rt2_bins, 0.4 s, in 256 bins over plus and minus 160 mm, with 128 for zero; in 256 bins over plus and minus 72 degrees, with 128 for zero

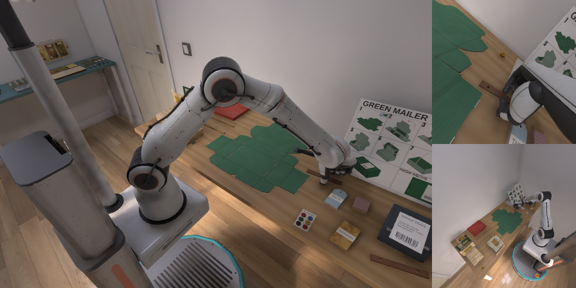R 599 -378 -1, 4 0 -100, 100 5 4, 4, tips 24 47 155, 26 83 157, 9 62 98, -14 57 88, -30 57 79. Base. Camera -173 -557 749, 55 58 -60, 67 -74 -10

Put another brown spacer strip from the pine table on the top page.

0 128 128 153 128 128 128 255 128 128 128 128 128 128 128 128 124 128 129 124 127 129 125 128 128 128
